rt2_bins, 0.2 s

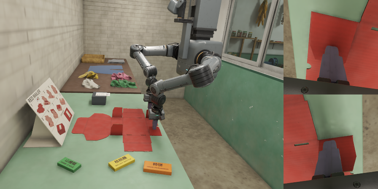R 326 25 55, 2 12 -99, -99 14 -1, 0. L 354 223 33, -2 -16 -99, 99 -14 0, 0. Base. Camera 777 1309 643, -27 -91 -32, -96 26 7

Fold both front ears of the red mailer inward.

0 126 110 144 115 131 128 195 129 135 134 130 127 128 254 128 128 128
